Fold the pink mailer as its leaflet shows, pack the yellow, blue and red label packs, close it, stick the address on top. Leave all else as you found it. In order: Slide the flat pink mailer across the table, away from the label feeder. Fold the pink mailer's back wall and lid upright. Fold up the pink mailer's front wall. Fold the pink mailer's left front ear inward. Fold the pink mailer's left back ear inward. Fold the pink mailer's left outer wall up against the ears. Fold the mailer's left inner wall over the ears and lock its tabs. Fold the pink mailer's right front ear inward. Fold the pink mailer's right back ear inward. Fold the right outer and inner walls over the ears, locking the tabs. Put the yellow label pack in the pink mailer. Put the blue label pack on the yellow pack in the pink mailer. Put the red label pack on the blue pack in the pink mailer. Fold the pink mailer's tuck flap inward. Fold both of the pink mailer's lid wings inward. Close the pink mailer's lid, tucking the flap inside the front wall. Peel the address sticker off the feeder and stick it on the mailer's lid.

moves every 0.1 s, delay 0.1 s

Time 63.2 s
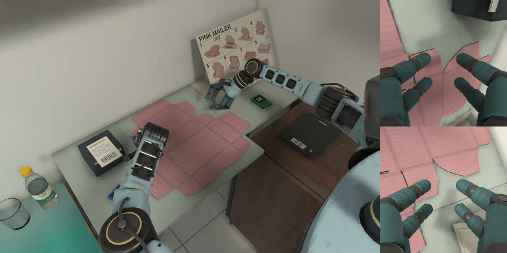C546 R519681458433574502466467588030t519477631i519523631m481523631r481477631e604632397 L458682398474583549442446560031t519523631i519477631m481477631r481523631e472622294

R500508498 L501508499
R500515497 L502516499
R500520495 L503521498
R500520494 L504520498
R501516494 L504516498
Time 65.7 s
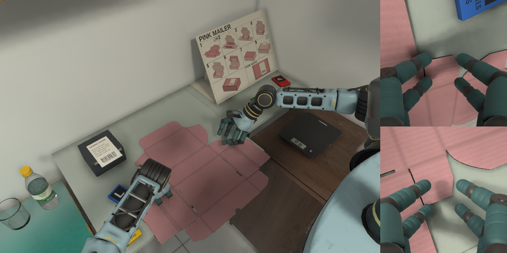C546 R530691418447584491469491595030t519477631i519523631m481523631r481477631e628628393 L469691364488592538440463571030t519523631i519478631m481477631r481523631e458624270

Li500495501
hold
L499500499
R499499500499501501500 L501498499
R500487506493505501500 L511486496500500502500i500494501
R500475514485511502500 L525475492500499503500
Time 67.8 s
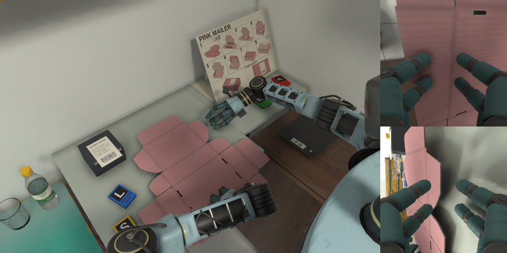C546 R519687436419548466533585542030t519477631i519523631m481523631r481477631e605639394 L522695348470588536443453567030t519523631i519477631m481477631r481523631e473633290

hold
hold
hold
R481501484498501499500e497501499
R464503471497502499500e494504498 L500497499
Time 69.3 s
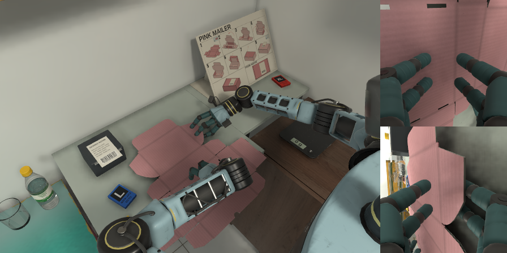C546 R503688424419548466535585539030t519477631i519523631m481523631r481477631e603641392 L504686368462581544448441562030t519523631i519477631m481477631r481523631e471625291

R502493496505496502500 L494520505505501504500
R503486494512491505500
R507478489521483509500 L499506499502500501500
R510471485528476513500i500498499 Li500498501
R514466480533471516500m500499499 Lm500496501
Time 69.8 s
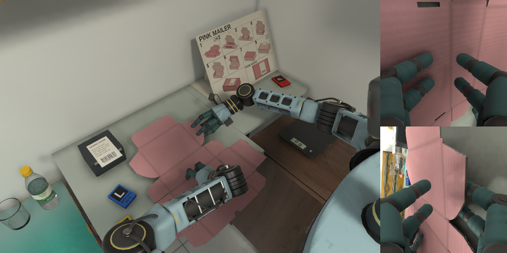C546 R505684422420549464525581553032t519477631i519525632m481524632r481477631e605641393 L502691370459577549451436559028t519523631i519480630m481480630r481523631e472628291

R518465476535468518500 Li500496502
R522467473536467519500i500495499m500498499 L499504500i500494502m500494502
R525470471535466520500 Li500493502m500493502
R528474469533468520500i500493499 Li500492503m500492503
R529479468531470520500m500497500e531489497 Li500491503m500491503
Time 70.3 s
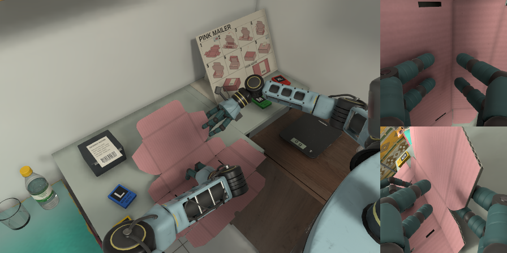C546 R513672413425548455479547586033t519477631i519526631m481524631r481477631e614638393 L502691370459577549450436559026t519523631i519481630m481481630r481523631e472628291

R529484468528473520500i500493499 Li500490503m500490503
R527489471524477519500
R519494478516484513500i500494499m500497499 Li500490502m500490502
R510497487509491508500 Li500490502m500490502
Ri500496499 Li500489502m500489502
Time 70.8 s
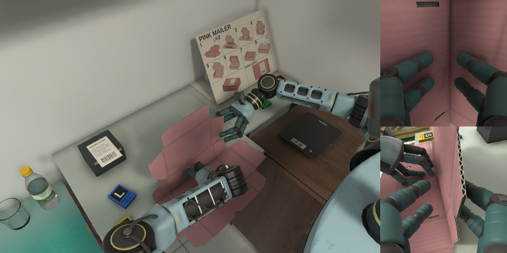C546 R523667403429547448446509584029t519477631i519522631m481523631r481477631e627634391 L502691370459577549451436559028t519523631i519479631m481479631r481523631e472628291

R501499497501498501500
Ri500498499 Li500489502m500489502
Ri500499499 Li500488502m500488502
R499502498501499500500m500499500
R492514497505492502500i500500499 Li500488502m500488502
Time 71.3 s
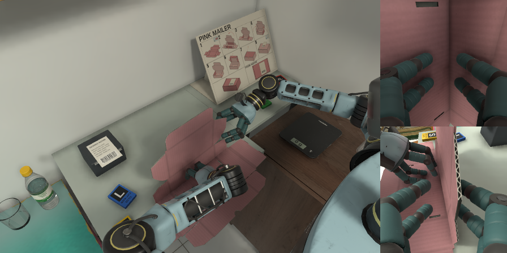C546 R524667402429547447443507582028t519477631i519521630m481522631r481477631e628634391 L501690370459577549451436559029t519523631i519479631m481478631r481523631e472628291

R486528495509486503500 Li500488502m500488502
R488541492509485503500i500500501 Li500487502m500488502
R493547487508489502500m500501500 Lm500487502
R495546480507494501500
R494542476507497500500 Li500487502m500487502
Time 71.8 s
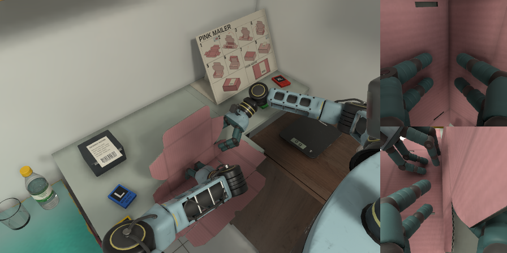C546 R520679400435549442432498574031t519477631i519525631m481522631r481477631e620640391 L501690371459577549451436559029t519523631i519478631m481478631r481523631e472628291

R494538478506499500500i500496499
R494533485 Li500486502m500487502
R497524491i500494498
Ri500492498 Lm500486502
hold
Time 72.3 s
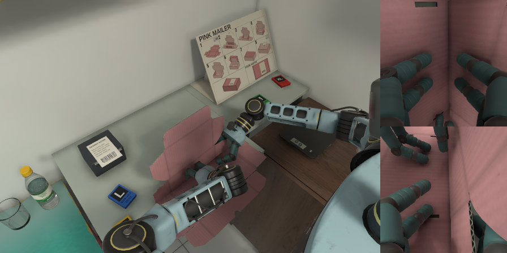C546 R519690394436552444431493572034t519477631i519528632m481523631r481478630e619644388 L501690370459576549451435558030t519523631i519478631m481478631r481523631e472628291

Ri500490498 Li500486502
Ri500490498r500498502
Ri500489498r500497503
Ri500488498 L501502496499500499500t500505500i500480501m500481502r500505500
R500512497505500502500 L503488485496497496500i500479501m500479501
R500511497507500505500i500488498r500496504 L508474470492494494500i500478501m500479501
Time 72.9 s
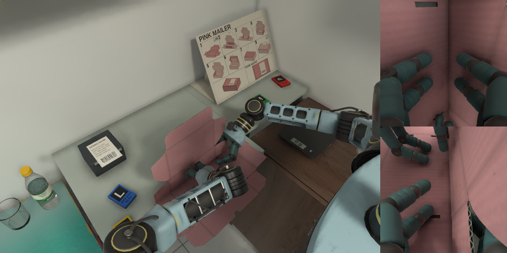C546 R519690394436552443431494573033t519477631i519526631m481523631r481478629e618645388 L502690370459576549451435558034t519525631i519476631m481476631r481525631e471628291

R500511497507500505500 L520474455490494492500i500482500m500482500
Ri500489497 L533482447490496492500i500498500m500498500
Ri500489497r500495504 L542494442490498492500i500510499m500510499
R498512498 L547502441490499492500i500514499m500513499
Rr500494504 L545510444491499493500m500511499
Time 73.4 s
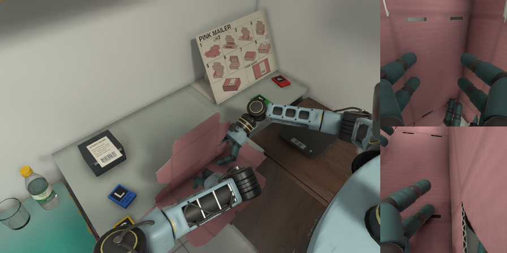C546 R519689394434552446432489572030t519477631i519523631m481523631r481479630e620644387 L511683355464584540442446561052t519528631i519461632m481461632r481528631e469627289

Rr500493504 L541519450
Rr500492504 L529531464498500499500i500503500
L517540478502500502500
Rr500491504 L507534490503500503500
L500521498
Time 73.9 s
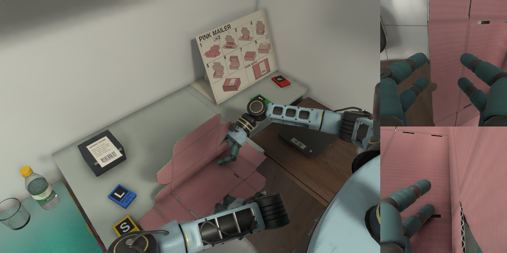C546 R519689394434552446432489572030t519477631i519523631m481523631r481480631e620644387 L525691337467588534439452564041t519528631i519471631m481471631r481528631e473634289

Rr500490504 L491508508501500501500
L483499517501500501500
L481486520502500501500
Rr500489504 L483474518
Rr500489503 L484465516
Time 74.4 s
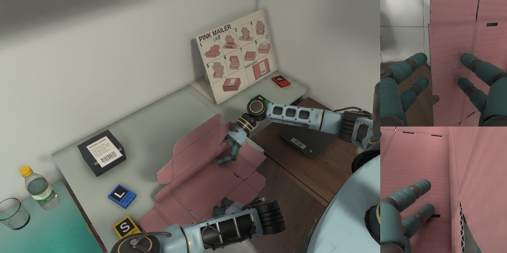C546 R519689394434552446431489572029t519477631i519522631m481523631r481479631e620644388 L522695340465586537441449562040t519528631i519472631m481471631r481528631e473635289

Rr500488503 L482461518m500502500
L478465525499500499500i500504500m500505500
Ri500492497r500487504 L473472531497500497500i500506499m500507499
L469484535494500495500i500507499m500508499
Rr500486503 L467495536491500492500i500508499m500509499
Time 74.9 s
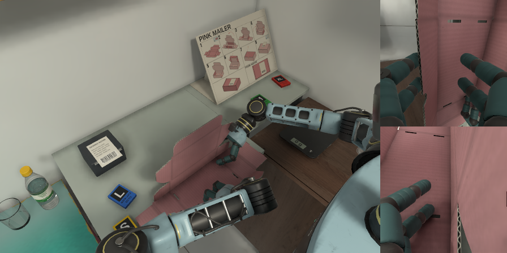C546 R519689394434552446432488572029t519477631i519522631m481523631r481479631e620644387 L516682347466587536440450563045t519528631i519467632m481466632r481528631e469628288

L468507535489500490500i500508499m500510499
Rr500485503 L472514529489499489500m500509499
Ri500493497 L487506512496500496500
Ri500493498r500484504 L504494493505500504500
L519487477511500509500
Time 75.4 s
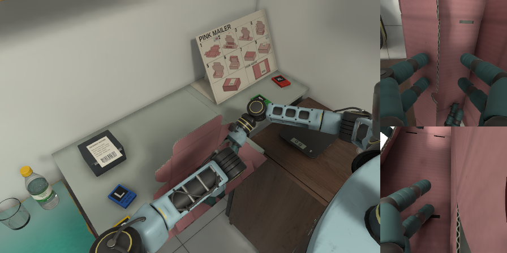C546 R519689394434552446432488572028t519477631i519522630m481523631r481479631e620644387 L506683358476594525436465568038t519528631i519474631m481472631r481528631e468626288

Ri500494498 L528486468512500510500
Rr500484504 L533484462510499507500i500501500
Ri500495499 L533482459506496501500i500498501
Rr500483504 L524485460503489490500i500497501m500502500
L512490462500482478500m500497501
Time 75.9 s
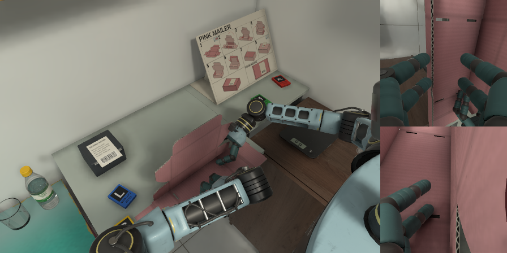C546 R519689394434552446432488572029t519477631i519522630m481523631r481478631e620644387 L517676345467587536438451562037t519528631i519475631m481477630r481528631e468626288

L501497466499477470500i500498500m500495501
Ri500495499r500482503 L495501468498475465500
L492504470498474463500
L491505471498473463500
Rr500482503 L490506472498473463500
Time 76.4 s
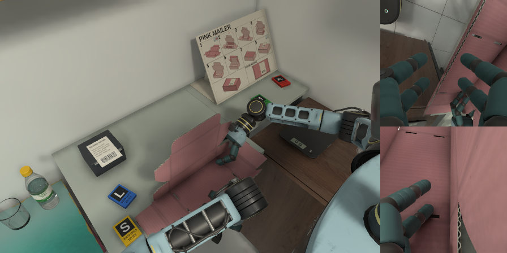C546 R519689394434552446432488572029t519477631i519522631m481523631r481478631e620644387 L519675334491595531412478541040t519528631i519472631m481473631r481528631e462632273

Ri500495499 L489507473498472463500
Rr500481504 L488509475498472464500
L486511478497471464500
L484513481497471465500
Ri500495499 L482516483496470466500
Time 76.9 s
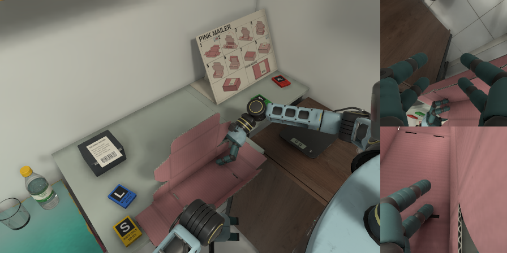C546 R519689394434552446432488572030t519477631i519523631m481523631r481478631e620644387 L516678323526591532403525506040t519528631i519472631m481472631r481528631e459636243

Rr500480503 L479518486495470466500
L478520488495469467500
L477521489494469467500
L477521490494470469500
L482516493496477478500
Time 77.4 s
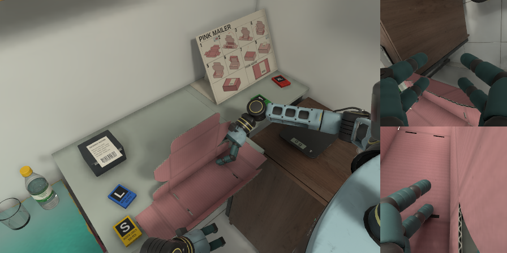C546 R519689394434552446432488572030t519477631i519523631m481523631r481478631e620644387 L509685317551574545434567465040t519528631i519472631m481472631r481528631e463630219

Rr500479503
Ri500496499 L495505499499494495500
L498502501
hold
hold
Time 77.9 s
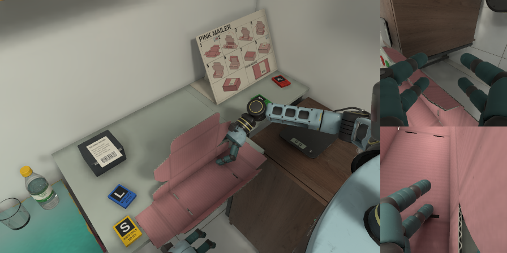C546 R519689394434552446432488572030t519477631i519523631m481523631r481478631e620644387 L505688315554567551452574454040t519528631i519472631m481472631r481528631e465629215

Rr500478503 L489503510500503500500t500494500i500506500m500506500r500494500
L478505520500505500500t500488500i500512500m500512500r500488500e494510520
L470505531t500488500i500512500m500513500r500488500
L469503538t500496500i500503500m500503500r500497500
L471501541t500493497i500511496m500512496r500488496
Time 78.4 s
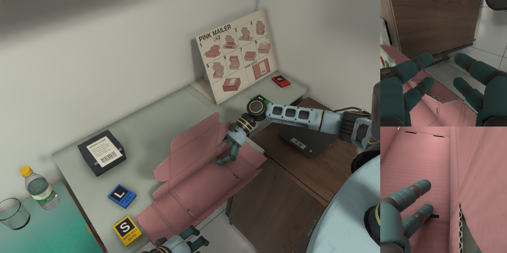C546 R519689394434552446432488572030t519477631i519523631m481523631r481478631e620644387 L499689321556567549450575456019t519517631i519482631m481482631r481518631e463633222

Rr500478503 L473499543t500485494i500523490m500523490r500477490
L477499546t500478490i500532483m500532483r500468483
Rr500477503 L481498547i500526485m500526485r500474485
L489497549t500490496i500515492m500517491r500482491
L498497548t500497499i500506498m500507497r500492497
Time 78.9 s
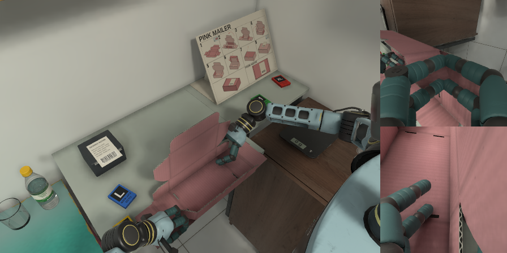C546 R519689394434552446432488572030t519477631i519523631m481523631r481478631e620644387 L490689336557566549450575456000t519507627i519497626m481495627r481505627e461638235

L512496543t500503502i500496502m500498501r500502501
L521493535t500507504i500488505m500490504r500510504e501503532
L520475517t500507503i500488505r500509503e496493514
L507458499501500500500t500504502e491483495
Ri500495500r500477503 L481460482502500498500m500497501r500503501
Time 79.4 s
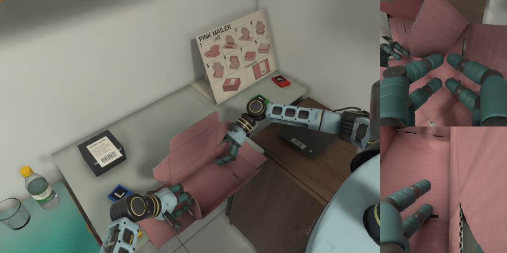C546 R519689394434552446432488572030t519477631i519523631m481523631r481477631e620644387 L493686351557567549450575456007t519513631i519490629m481488630r481512630e461641249

L455475473503500497500
L435492474504500497500i500501500r500499500
Ri500495499 L426503481506500498500t500499500m500501500r500499500
L427512500509500502500
L432518520512500506500i500502500r500499500
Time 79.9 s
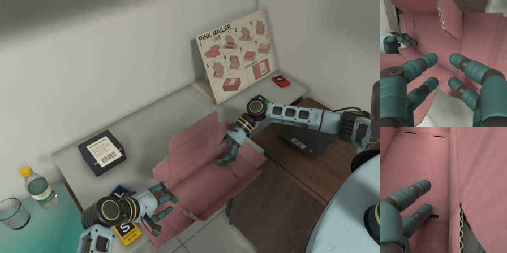C546 R519689394434552446432488572030t519477631i519523632m481523631r481477631e620644387 L478677343558563551452577459013t519514631i519485632m481486631r481514631e459636241

L442522539514500510500m500501500
Ri500495498 L456524550514500511500e507510550
L481523553511500510500
L503520549
L512514535
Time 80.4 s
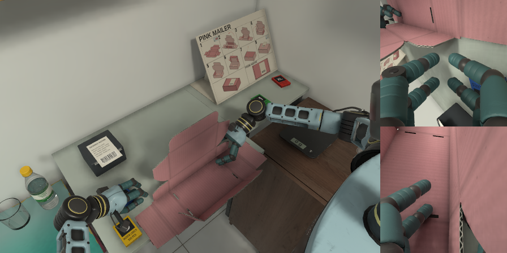C546 R519689394434552446432488572030t519477631i519523631m481523631r481477631e620644387 L457685358552559561443578473010t519513631i519487631m481487631r481513631e462640258

hold
L505504509
hold
hold
hold
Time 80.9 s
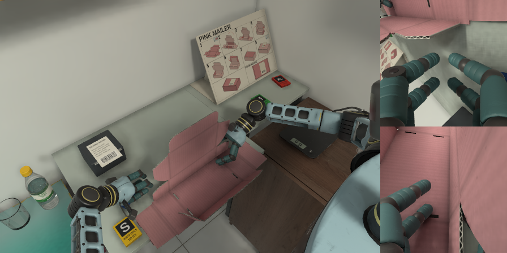C546 R519689394434552446432488572030t519477631i519523631m481523631r481477631e620644387 L460687365550560562441577474010t519513631i519487631m481487631r481513631e463641262

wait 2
L499501501
L499502502
hold
L500501501
hold
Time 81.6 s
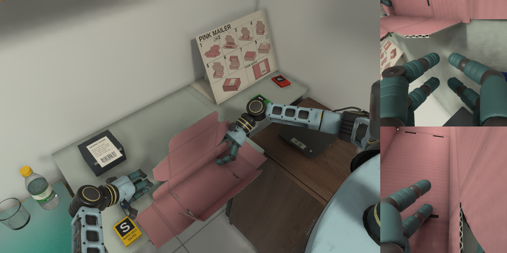C546 R519689394434552446432488572030t519477631i519523631m481523631r481477631e620644387 L460687365550560563441577474010t519513631i519487631m481487631r481513631e463641263

hold
L510501489498499499500
L521501479497499497500
L531502472494500495500
L536502471493500494500
